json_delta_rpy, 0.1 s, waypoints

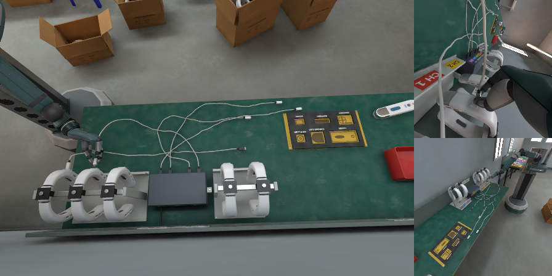R 500 -671 178, -6 -91 -40, 100 -8 2, 1, tips 16 35 124, 17 58 126, 7 45 62. Base. Camera 919 -963 989, 4 33 -94, 98 -21 -3

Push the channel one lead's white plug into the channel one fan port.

{"arm": {"position": {"x": 0.9, "y": -0.6, "z": -3.9}, "rotation": {"roll": 0.4, "pitch": -0.2, "yaw": -0.2}, "grip": 0.00, "thumb": {"thumb_x": 1.1, "thumb_y": 11.7, "thumb_z": -3.3}, "index": {"index_x": 1.6, "index_y": -12.4, "index_z": -4.3}, "middle": {"middle_x": 0.0, "middle_y": 0.1, "middle_z": 0.4}}}
